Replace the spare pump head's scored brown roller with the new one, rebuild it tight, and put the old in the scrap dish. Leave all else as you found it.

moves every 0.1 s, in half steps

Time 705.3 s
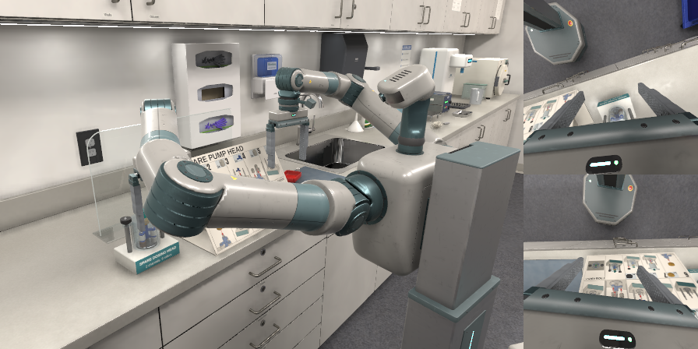C520 R526598550500600500422500438128e589545606 L446609465500600500421500438128e475559387

R504498500 L504498500500500500460
L498496502500516500460e504482506
L488494508500540500460e500474514
L474492515500568500460e491480522
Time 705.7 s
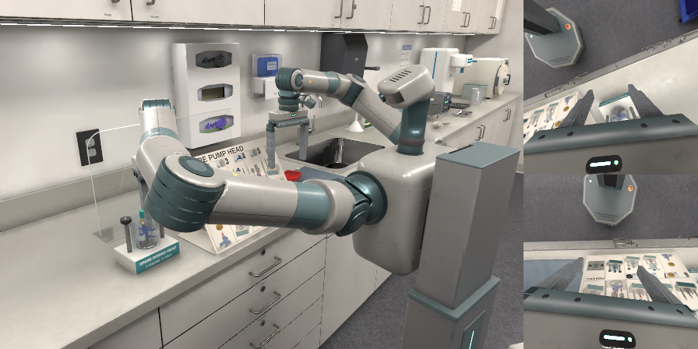C520 R526598550500600500422500438128e589546606 L445609466500600500415500447067e475557388

L465490523500592500460
L459490525500610500484
L455490527500618500500
L453488527502622502500
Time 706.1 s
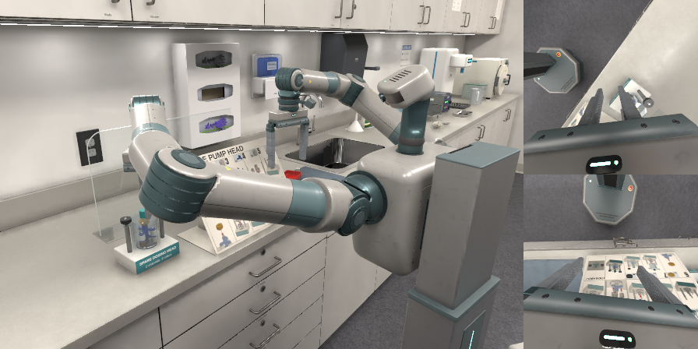C520 R526598550500600500422500438128e589545606 L438608470501600499400501502036e471556393

L453488527502624502500
L455486529502624502500
L455488529502624502500
L455488529502624502500
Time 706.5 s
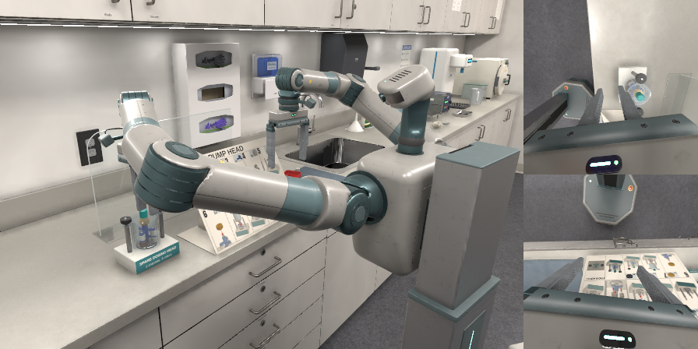C520 R526598550500600500422500438128e589545606 L431606474501600500423500564036e468554399

L453488529502624502500
L453488527500624502500
L453488529500624502500
L455488529500624500500
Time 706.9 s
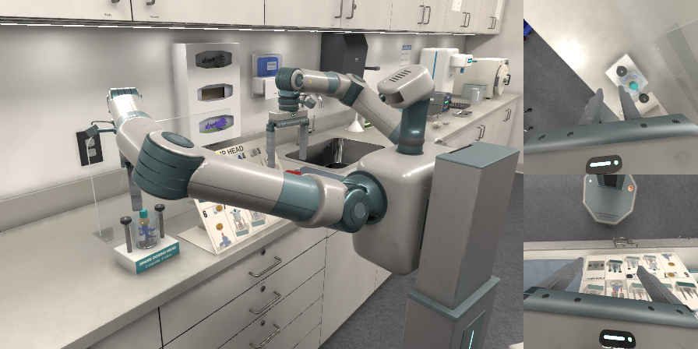C520 R526598550500600500422500438128e589545606 L424605478500600500471500596036e465552406

L455488529502624500500
L457490527502620500500
L461494523502614502500
L468502519502594502500
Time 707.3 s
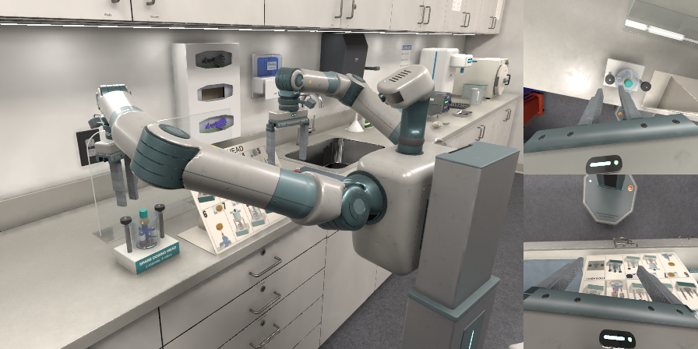C520 R526598550500600500422500438128e589545606 L416604483501600500536500593036e462550413

L476514515500566502500
L486520508500538502500
L494514504500518502500
hold
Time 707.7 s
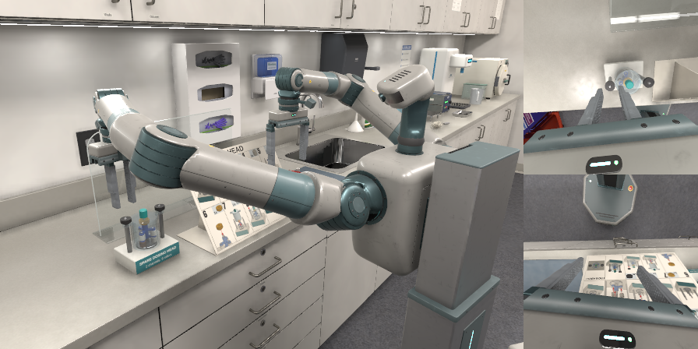C520 R526598550500600500422500438128e589545606 L413606484500600500561500579036e461551415

L502500500
hold
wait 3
L506496498
L506494498
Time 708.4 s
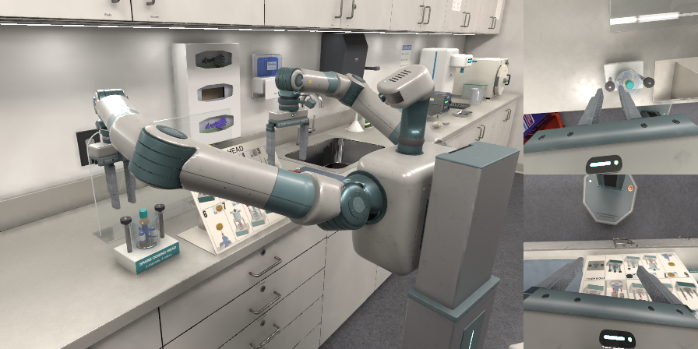C520 R526598550500600500422500438128e589545606 L413606485500600500562500578036e461551415

hold
hold
L504496500
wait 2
L502518498500494500500
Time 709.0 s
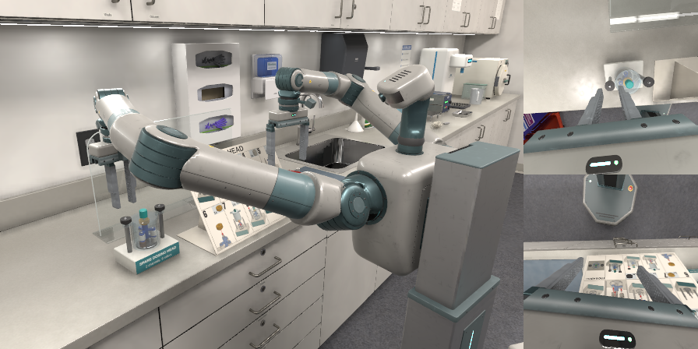C520 R526598550500600500422500438128e589545606 L413606484500600500562500578036e461551415

L500540496500490500500
L500560496500490500500
L500564498
L502552500
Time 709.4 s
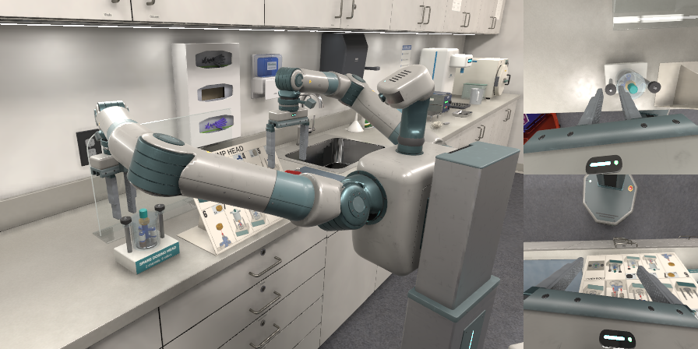C520 R526598550500600500422500438128e589545606 L412615484500600500558500581036e460554414

L504538500500498500485
hold
hold
hold
hold
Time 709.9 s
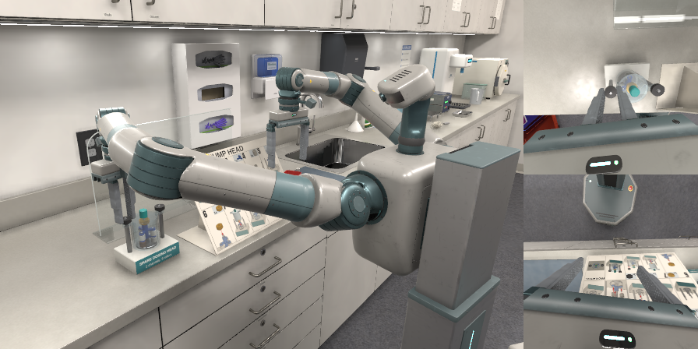C520 R526598550500600500422500438128e589545606 L412617484500600500558500582028e459556413

L504508498500500498490
hold
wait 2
L504508500500454500500
L504508500500408500500
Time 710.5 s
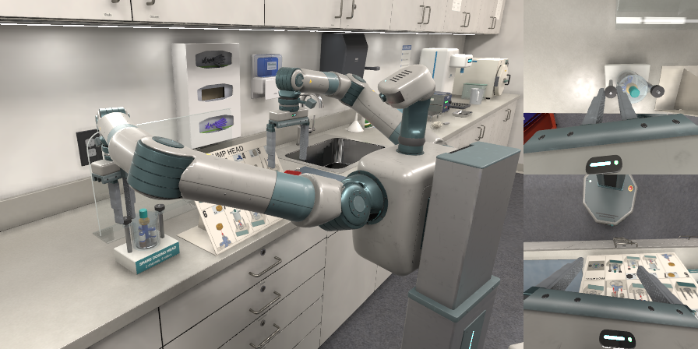C520 R526598550500600500422500438128e589545606 L412617484500600500550500587027e459556413

L504508500500368500500
L504508500500352500500
L504508500500346500500
L504508500502346500500
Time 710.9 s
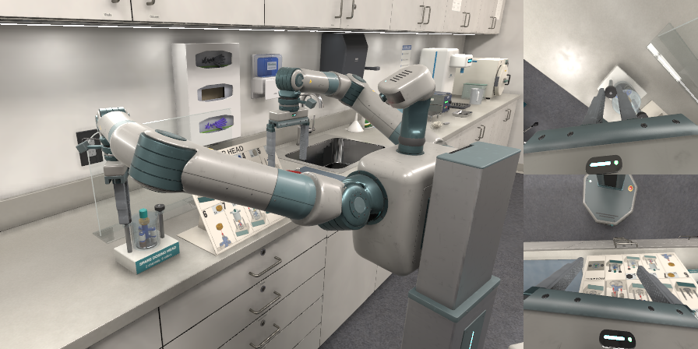C520 R526598550500600500422500438128e589545606 L412617484500600500475500597027e461553414

L504508500502346500500
L504508500502346500500
L504506500500344500500
L504506500500344500500
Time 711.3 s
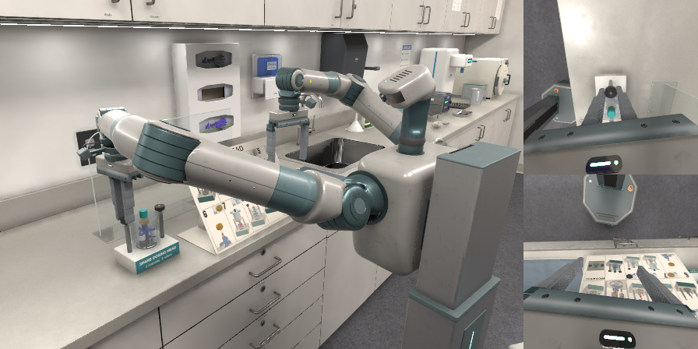C520 R526598550500600500422500438128e589546606 L412617484499600500412500547027e462548415

L504506502500344500500
L502506502500344500500
L502506502502344500500
L502506502502344500500
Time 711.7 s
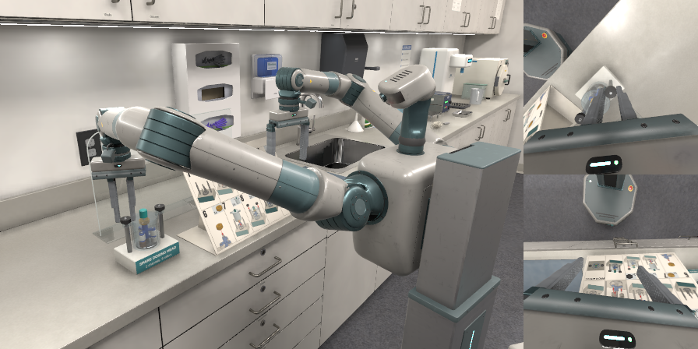C520 R527598550500600500422500438128e589546606 L413617484500600500406500466027e464543417

L502506502502346500500
L502506500500346500500
L502506500500346500500
L500506500500344500500e519452536
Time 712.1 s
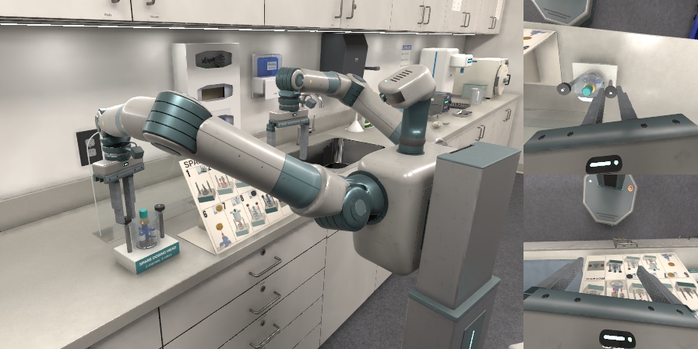C520 R527598550500600500422500438128e589546606 L413617484500600500452500412027e467537420

L500506500500344500500
L500506500500344500500
L500506500500344500500
L500506500500344502500e526448555
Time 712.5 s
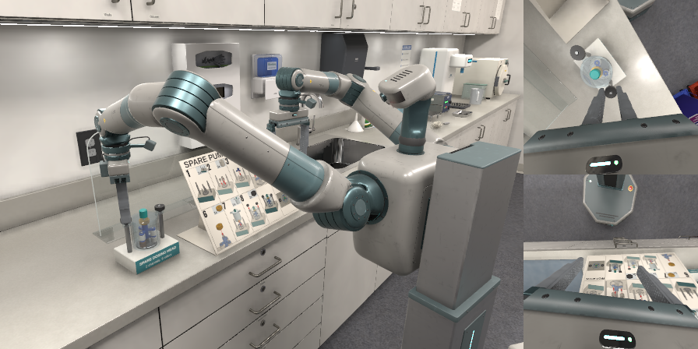C520 R527598550500600500422500438128e588545606 L413617484501600500533500406027e470529425

L500506500498344502500
L500506500498346502500
L500506500498350500500e517464554
L500506500500356500500e507482532
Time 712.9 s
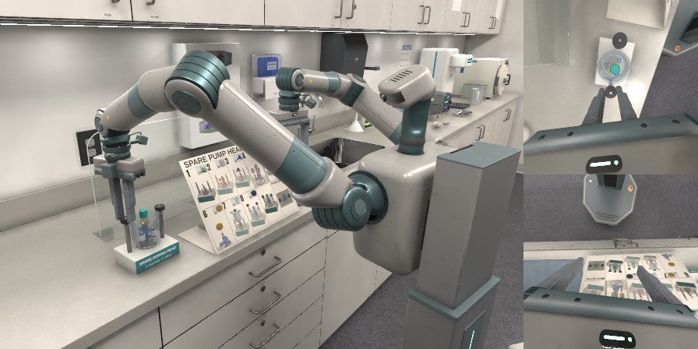C520 R527598550500600500422500438128e588546605 L413617484500600500595500470027e475521434

L502506498500390500500e498496512
L502506498500432500500
hold
hold
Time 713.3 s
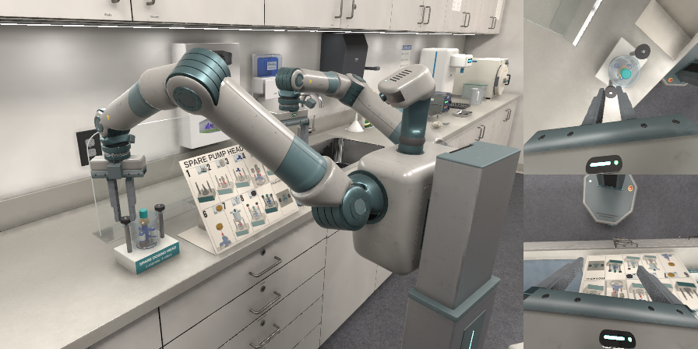C520 R526598550500600500422500438128e588545605 L413617484500600500600500507027e475520435

hold
hold
L502498500500500500500
hold
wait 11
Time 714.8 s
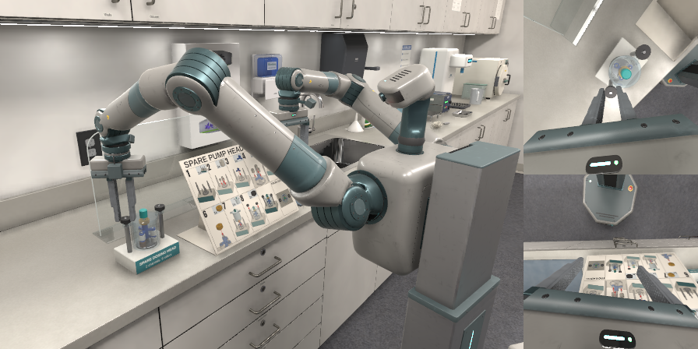C520 R526598550500600500422500438128e589545606 L413617484500600500600500508027e476520435

L502498500500500500510
hold
hold
hold
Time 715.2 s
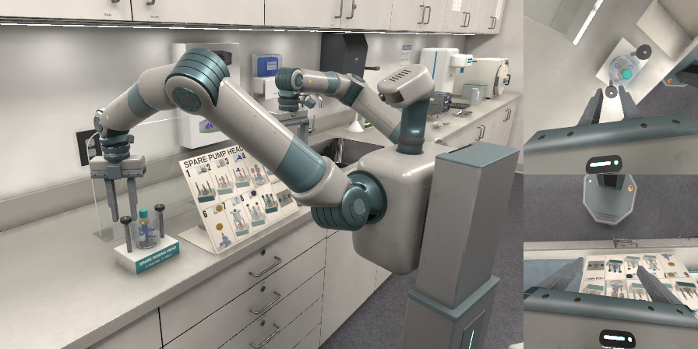C520 R526598550500600500422500438128e589545606 L412618484500600500600500508037e475520435

L506498500500514500500e488516488
L506502498500556500500e467554447
L504506498500600500500e454578427
L502506496500632500500
